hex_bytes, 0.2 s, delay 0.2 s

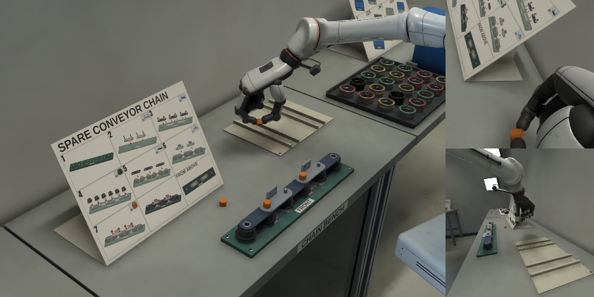R 126 859 1479, -1 100 -3, -99 -2 -12, 4, tips 24 48 154, 26 81 156, 9 64 89, -14 61 79, -31 59 72. Base. Camera 968, 2 54 84, 100 -3 0

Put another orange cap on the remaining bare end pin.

8FE69A7B182C6D792CFFF81680F8047FC80680D800800800800800800800800800800800800
